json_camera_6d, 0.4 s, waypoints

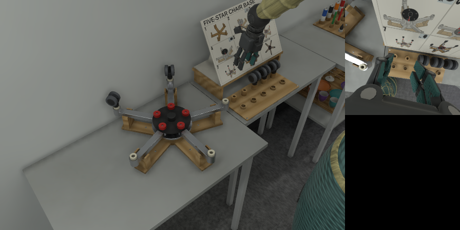R 306 -227 1367, -5 59 80, 86 -38 34, 53. Camera 1033, -4 -70 -71
{"arm": {"position": [0.306, -0.227, 1.367], "rotation": [-0.503, -0.711, 0.491, 0.863, -0.378, 0.336], "gripper": 0.053}}

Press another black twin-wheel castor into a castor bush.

{"arm": {"position": [0.382, -0.244, 1.417], "rotation": [-0.595, -0.665, 0.451, 0.801, -0.450, 0.394], "gripper": 0.053}}
